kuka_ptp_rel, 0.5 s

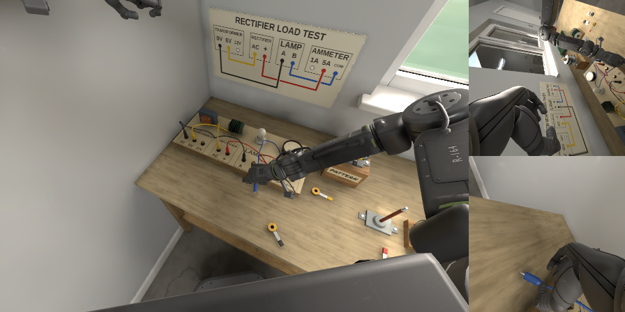R joints 86 43 -136 105 17 -10 41, 444 -136 44, 22 -5 -98, 24 97 0, 13, tips 14 21 90, 14 58 92, 6 36 62, -9 34 55, -18 33 50. L joints 135 34 -129 80 -13 46 81, 604 97 520, 57 -21 -79, 22 97 -10, 13, tips 14 -21 90, 14 -58 91, 5 -36 62, -8 -34 56, -18 -33 50. Torso joints 812. Base. Camera 127 -11 672, 58 -9 -81, -15 -99 0

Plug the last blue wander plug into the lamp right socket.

R: PTP_REL {A1 -5.06, A2 -0.26, A3 3.20, A4 -3.15, A5 -1.95, A6 -0.15, A7 -0.42}
R: GRIP(13.4)
L: PTP_REL {A1 0.03, A2 0.05, A3 -0.01, A4 0.07, A5 -0.01, A6 -0.02, A7 0.00}
L: GRIP(13.6)
